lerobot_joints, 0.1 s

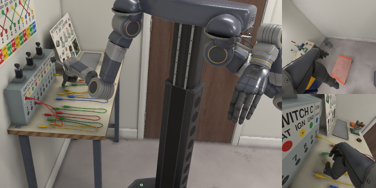R joints 23 27 85 84 -44 -48 60, 61 -664 49, 17 -33 -93, -88 -48 1, 10, tips 18 29 106, 18 65 108, 6 44 74, -10 40 66, -21 39 59. L joints -75 -67 145 130 94 -111 14, 266 367 406, 0 0 -100, -100 0 0, 96, tips 15 12 123, 21 -106 124, 4 -106 125, -13 -107 122, -28 -104 102. Torso joints 701. Base. Camera 1074 550 885, -72 -48 -50, -58 81 5
{"right_j1.pos": 23.0, "right_j2.pos": 26.7, "right_j3.pos": 85.4, "right_j4.pos": 84.4, "right_j5.pos": -43.9, "right_j6.pos": -47.5, "right_j7.pos": 59.6, "right_grip.pos": 11, "right_thumb_x.pos": 17.8, "right_thumb_y.pos": 29.2, "right_thumb_z.pos": 106.3, "right_index_x.pos": 17.8, "right_index_y.pos": 64.7, "right_index_z.pos": 107.8, "right_middle_x.pos": 6.5, "right_middle_y.pos": 43.9, "right_middle_z.pos": 74.0, "right_ring_x.pos": -9.8, "right_ring_y.pos": 39.8, "right_ring_z.pos": 66.4, "right_little_x.pos": -21.5, "right_little_y.pos": 39.2, "right_little_z.pos": 59.5, "left_j1.pos": -75.4, "left_j2.pos": -66.6, "left_j3.pos": 145.3, "left_j4.pos": 130.1, "left_j5.pos": 94.3, "left_j6.pos": -111.2, "left_j7.pos": 13.7, "left_grip.pos": 100, "left_thumb_x.pos": 15.0, "left_thumb_y.pos": 12.0, "left_thumb_z.pos": 123.1, "left_index_x.pos": 21.1, "left_index_y.pos": -105.7, "left_index_z.pos": 124.2, "left_middle_x.pos": 4.0, "left_middle_y.pos": -106.2, "left_middle_z.pos": 125.3, "left_ring_x.pos": -12.6, "left_ring_y.pos": -106.9, "left_ring_z.pos": 121.5, "left_little_x.pos": -28.2, "left_little_y.pos": -104.4, "left_little_z.pos": 102.2, "t1.pos": 700.8, "forward.pos": 0.0, "left.pos": 0.0, "turn_left.pos": 0.0}

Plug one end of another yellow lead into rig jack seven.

{"right_j1.pos": 11.3, "right_j2.pos": 23.9, "right_j3.pos": 91.2, "right_j4.pos": 86.3, "right_j5.pos": -44.8, "right_j6.pos": -49.5, "right_j7.pos": 63.7, "right_grip.pos": 11, "right_thumb_x.pos": 17.7, "right_thumb_y.pos": 29.0, "right_thumb_z.pos": 106.3, "right_index_x.pos": 17.8, "right_index_y.pos": 65.0, "right_index_z.pos": 107.8, "right_middle_x.pos": 6.4, "right_middle_y.pos": 44.2, "right_middle_z.pos": 73.8, "right_ring_x.pos": -9.9, "right_ring_y.pos": 39.9, "right_ring_z.pos": 66.4, "right_little_x.pos": -21.4, "right_little_y.pos": 39.3, "right_little_z.pos": 59.6, "left_j1.pos": -75.4, "left_j2.pos": -66.5, "left_j3.pos": 145.2, "left_j4.pos": 130.1, "left_j5.pos": 94.3, "left_j6.pos": -111.1, "left_j7.pos": 13.6, "left_grip.pos": 100, "left_thumb_x.pos": 15.0, "left_thumb_y.pos": 12.0, "left_thumb_z.pos": 123.1, "left_index_x.pos": 21.1, "left_index_y.pos": -105.7, "left_index_z.pos": 124.2, "left_middle_x.pos": 4.0, "left_middle_y.pos": -106.2, "left_middle_z.pos": 125.3, "left_ring_x.pos": -12.6, "left_ring_y.pos": -106.9, "left_ring_z.pos": 121.5, "left_little_x.pos": -28.2, "left_little_y.pos": -104.4, "left_little_z.pos": 102.2, "t1.pos": 701.3, "forward.pos": 0.0, "left.pos": 0.0, "turn_left.pos": 0.0}
